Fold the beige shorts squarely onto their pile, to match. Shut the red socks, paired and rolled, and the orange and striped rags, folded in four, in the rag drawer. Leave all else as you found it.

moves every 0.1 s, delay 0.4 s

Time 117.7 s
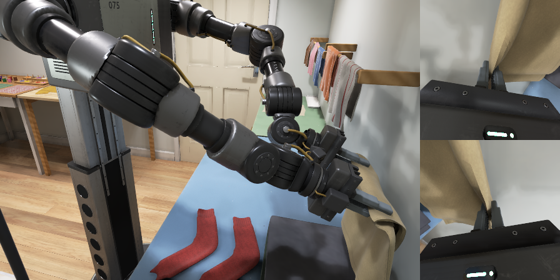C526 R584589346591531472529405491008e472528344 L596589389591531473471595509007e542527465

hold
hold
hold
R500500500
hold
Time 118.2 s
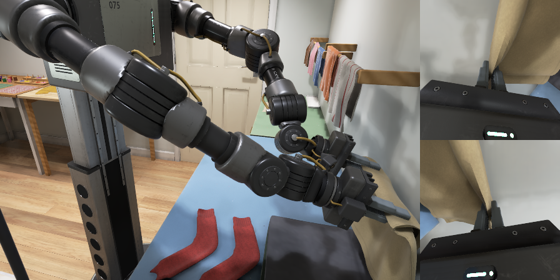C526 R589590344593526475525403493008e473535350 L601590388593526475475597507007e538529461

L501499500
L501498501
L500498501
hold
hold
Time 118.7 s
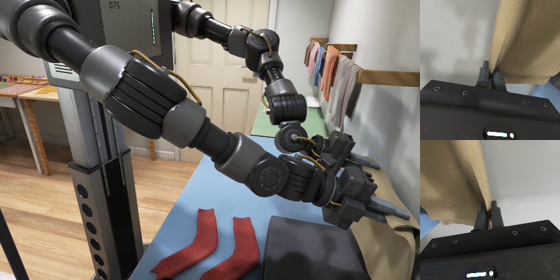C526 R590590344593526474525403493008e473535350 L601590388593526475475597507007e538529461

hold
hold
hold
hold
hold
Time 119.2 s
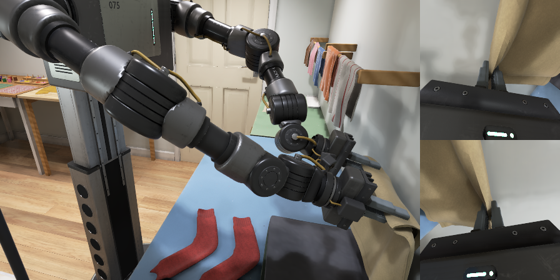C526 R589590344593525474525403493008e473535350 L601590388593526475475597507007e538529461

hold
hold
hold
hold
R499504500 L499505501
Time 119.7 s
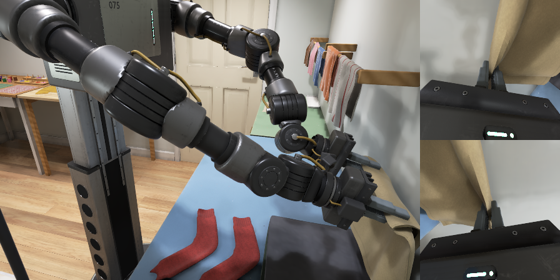C526 R589590344593525474525403493008e473535350 L601590388593526475475597507007e538529461

R498510500 L498510501
R497515501 L497514501
R496515501 L496515501
R491516503500500501500 L491517503500500500500
R486517504500500502500 L486517504500500501500
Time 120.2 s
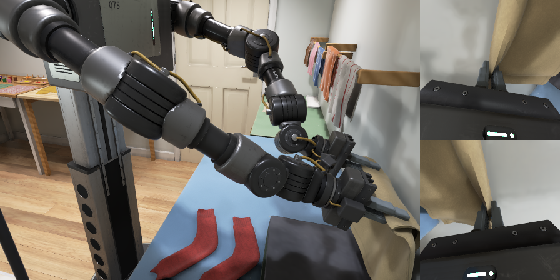C526 R589591344593526474525403493008e473535350 L601592388593526475475597507007e538530461

R481518506500500502500 L481518506500500502500
R477520507501500502500 L478519507500500502500
R477520507501500502500 L477520507501500503500e498508502
R477520506501500503500e487509490 L477521507501500503500
R478520507501500503500e487510492 L478520506501500503500
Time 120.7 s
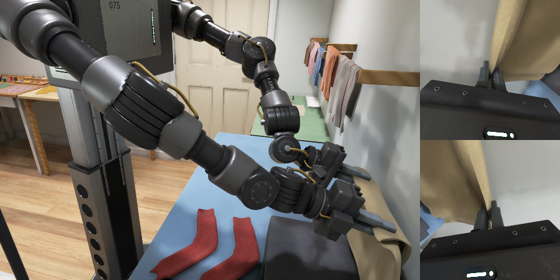C526 R585600345593527475527404493008e472540351 L597600389593527475474596507007e536535460

R477521506501500504500 L477520507501500503500
R478520507501499503500 L477521507501500504500
R477521507501500503500 L477521507501500504500
R478521507501500503500 L478521507501500504500
R479520506501500504500 L479520507501500503500
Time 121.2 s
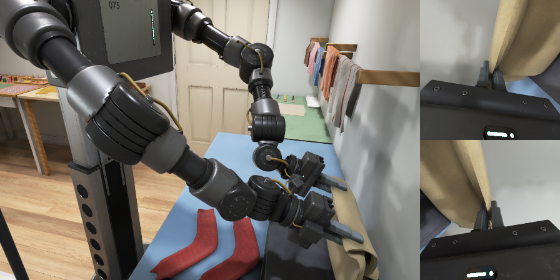C526 R573611349591533475532406491008e465545346 L585611393591533475468594509007e534541462

R479521506501500504500 L479521506501500503500
R479521507501500504500 L479521506501500503500
R479521506501500504500e487512497 L479521506501500504500
R479521506501500504500e487514498 L479521506501500504500
R480521506501500503500 L480521506501500504500
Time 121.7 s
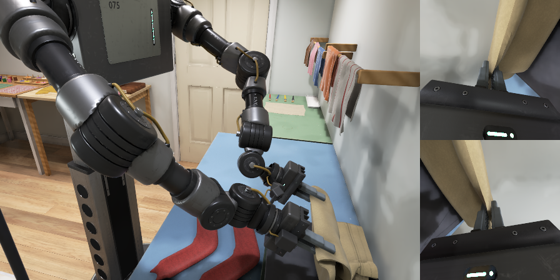C526 R562622352589539476538408489008e461549344 L574621396589539476462592511007e532547464

R481520506501500503500 L481520506501500504500
R483519505501500504500 L483519505501500504500
R485518505501500504500 L484518504501500504500
R487516504501500503500 L486516504
R488515503500499503500 L488515504500500503500
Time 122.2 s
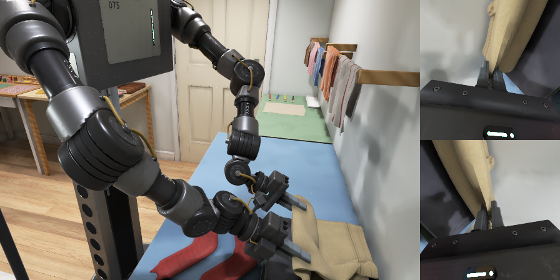C526 R552632355586545477543411488008e455555343 L564632399586545477456589512007e528553465

R489514503500499503500 L490513503500500503500
R490513503501500503500 L490513503501500503500
R491512502501500503500 L491512503501500503500
R493510502 L493510503
R496506501500500502500 L496506502
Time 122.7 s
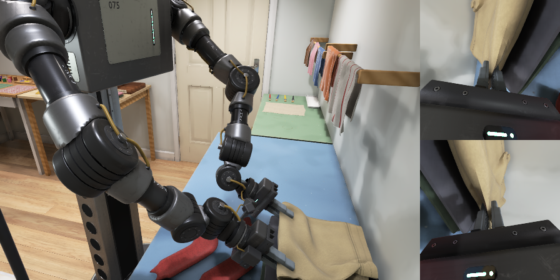C526 R546639357584550478548413487008e453558344 L558639400584550477452587513007e525557465

R498503501 L498503501500500501500
R500500500 L500501500
hold
hold
hold
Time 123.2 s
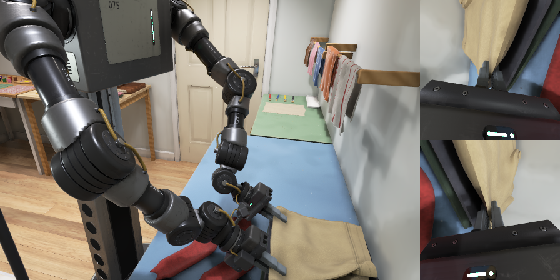C526 R542644358582553478551415486008e451560344 L554644402582552477449585514007e523560465

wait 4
Re494506500
Re486513501
Re479519502
Re478521504
Re478522506
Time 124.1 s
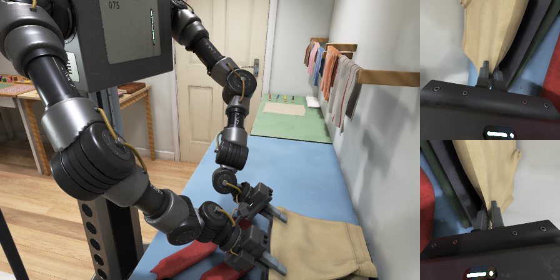C526 R542644358582553478551415486008e451560344 L554644401582553477449585514007e523560465

Re479521508
Re480521510
Re481520512
Re482520514
Re483520516
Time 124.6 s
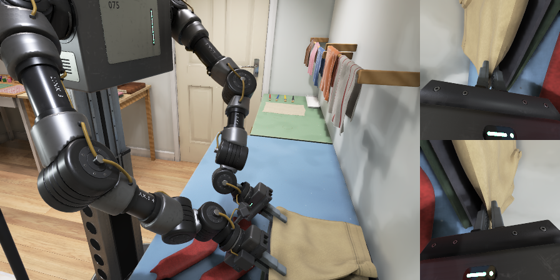C526 R542644358582553478552415486008e440570346 L554644401582553477449585514007e523560465

Re484519518
Re485519520
Re487518521
Re488517523
Re489517525
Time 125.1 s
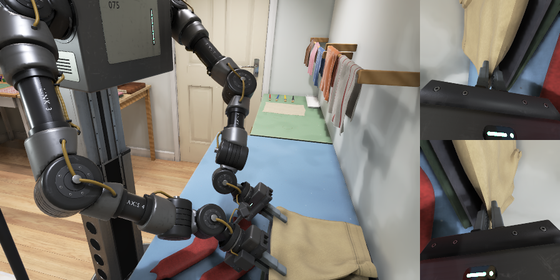C526 R542644358582553478551415486008e433578351 L554644401582553477449585514007e523560465

Re491516527
Re493514527
hold
hold
hold
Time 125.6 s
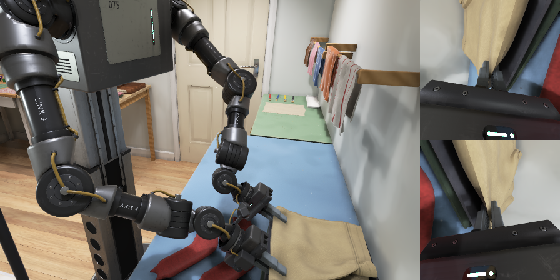C526 R542644358582553478551415486008e426586362 L554644401582553477449585514007e523560465

R500501500500500500505 L500500500501500500505
R500500500500500500503 L500500500501500500503
R500499501500500500510 L500499500500500500507
L499498500
R499499501500501500512 L499498501500500500512
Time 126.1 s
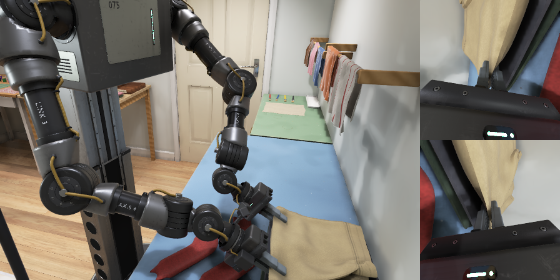C526 R542644358582553478551415486008e424590369 L554644402582553477449585514007e523560465

R496498502 L496498502
R492497503501500501503 L493497502500499501503
R488497503 L488496503
R486496504501500501500 L485496504500500502503
R480495506500500502500 L479496506501500502500
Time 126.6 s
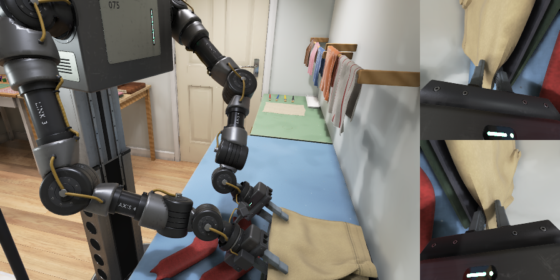C526 R542644358582553478551415486023e424590369 L554643402582553478449585514023e523560466

R476493507500500503504 L476494508501500503500
R475492508501500504500 L475492508501500503500
R479490506501500504500 L479489506501500504500
R487486504501500504500e488500497 L487486503501500504500
R495482501501500505500e496499496 L495483502502500505500
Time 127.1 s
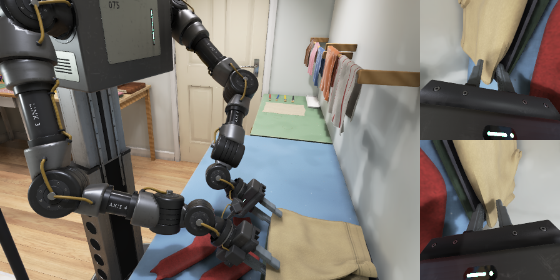C526 R536642360581555478553416485026e417591368 L548642403581555478447583514029e524561468

R500477501502500505500 L499478501502500505500e505505514
R501472500502500505500 L500473500502500505500
R500466500502500505500 L500467499501500505500
R500461500502500506500 L499462499501500506500
R501457500502500506500 L500457500501500505500
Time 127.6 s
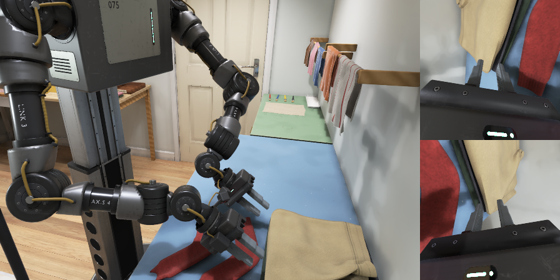C526 R527636362576561479559421484030e409591365 L539636406576561479441579516029e526564475

R502456500501500505500 L501456500502500505500
R501471499 L502471501
R500488500500500502500
R500499500
R501500500
